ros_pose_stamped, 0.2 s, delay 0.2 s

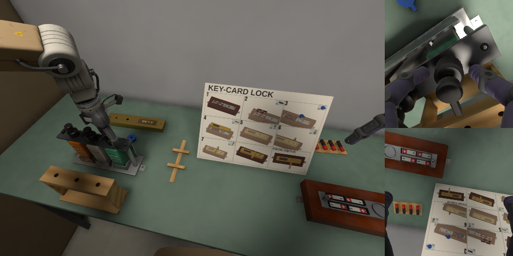R 310 -357 374, 0 0 -100, 0 100 0, 126, tips 0 -74 146, 0 74 147. L 437 293 168, -1 0 -100, -64 -77 0, 45, tips 0 31 146, 0 -30 146. Base. Head 3 49. Camera 94 3 634, 66 3 -75, 5 -100 0
right_pose: {position: {x: 0.3098, y: -0.3570, z: 0.3741}, orientation: {x: -0.001, y: -1.000, z: -0.001, w: 0.001}}
right_gripper: {position: 0.1261}
right_thumb: {thumb_x: 0.0000, thumb_y: -0.0744, thumb_z: 0.1461}
right_index: {index_x: 0.0000, index_y: 0.0736, index_z: 0.1467}
left_pose: {position: {x: 0.4368, y: 0.2925, z: 0.1681}, orientation: {x: 0.940, y: -0.340, z: -0.003, w: 0.001}}
left_gripper: {position: 0.0450}
left_thumb: {thumb_x: 0.0000, thumb_y: 0.0312, thumb_z: 0.1458}
left_index: {index_x: 0.0000, index_y: -0.0304, index_z: 0.1464}
base: {forward: 0.0000, left: 0.0000, turn_left: 0.000}
head: {pan: 0.050, tilt: 0.852}

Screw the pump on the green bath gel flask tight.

right_pose: {position: {x: 0.3098, y: -0.3569, z: 0.3742}, orientation: {x: -0.001, y: -1.000, z: -0.001, w: 0.001}}
left_pose: {position: {x: 0.4292, y: 0.2901, z: 0.2237}, orientation: {x: 0.957, y: -0.290, z: -0.003, w: 0.001}}
left_gripper: {position: 0.0455}
left_thumb: {thumb_x: 0.0000, thumb_y: 0.0321, thumb_z: 0.1457}
left_index: {index_x: 0.0000, index_y: -0.0307, index_z: 0.1464}
base: {forward: 0.0000, left: -0.0001, turn_left: 0.000}
